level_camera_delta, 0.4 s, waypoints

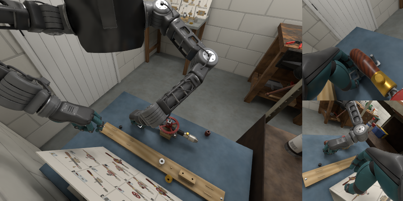R -217 422 256, 0 100 0, 100 0 5, 42, tips 15 18 124, 24 76 125, 6 76 125, -10 40 66. L -51 599 382, 0 100 0, 73 0 -68, 23, tips 15 -27 124, 24 -65 126, 6 -65 125, -10 -40 59. Base. Camera 614, 1 73 68, 100 -1 0

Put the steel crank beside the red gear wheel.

R500500500500500500501t500500500i500500500r500501500 L487495511501485501485t502481494i499511497m500509497r500499498
